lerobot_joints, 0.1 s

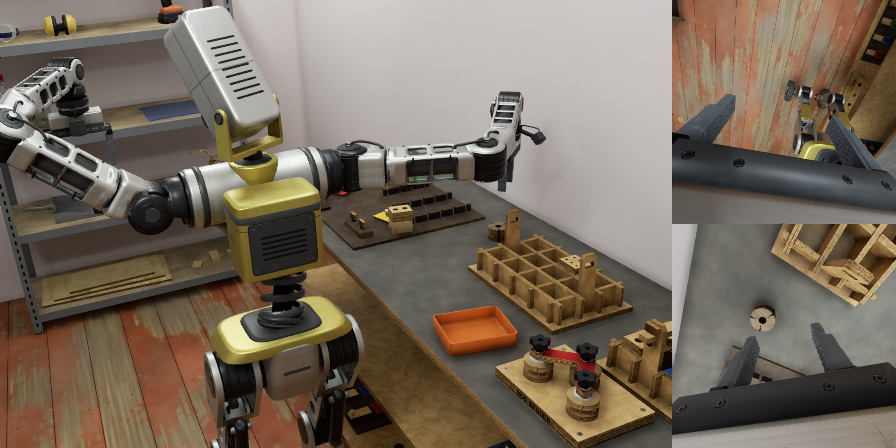R joints 88 120 -78 79 -91 100 97, 119 -691 1040, 0 0 -100, -66 75 0, 63. L joints -1 127 27 110 134 -97 32, 318 315 1220, 0 0 -100, 0 -100 0, 110. Torso joints 437. Base. Camera -1306 362 1713, 85 -34 -41, -39 -92 -6
{"right_j1.pos": 88.3, "right_j2.pos": 119.9, "right_j3.pos": -78.3, "right_j4.pos": 78.7, "right_j5.pos": -90.9, "right_j6.pos": 100.2, "right_j7.pos": 97.5, "right_grip.pos": 57, "left_j1.pos": -0.6, "left_j2.pos": 127.3, "left_j3.pos": 27.0, "left_j4.pos": 109.6, "left_j5.pos": 133.9, "left_j6.pos": -97.3, "left_j7.pos": 32.1, "left_grip.pos": 100, "t1.pos": 437.0, "forward.pos": 0.0, "left.pos": 0.0, "turn_left.pos": 0.0}

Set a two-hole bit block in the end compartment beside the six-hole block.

{"right_j1.pos": 88.5, "right_j2.pos": 116.2, "right_j3.pos": -78.8, "right_j4.pos": 84.7, "right_j5.pos": -90.0, "right_j6.pos": 100.0, "right_j7.pos": 99.6, "right_grip.pos": 57, "left_j1.pos": -0.6, "left_j2.pos": 127.3, "left_j3.pos": 27.0, "left_j4.pos": 109.6, "left_j5.pos": 133.9, "left_j6.pos": -97.3, "left_j7.pos": 32.1, "left_grip.pos": 100, "t1.pos": 437.3, "forward.pos": 0.1, "left.pos": 0.0, "turn_left.pos": 0.0}
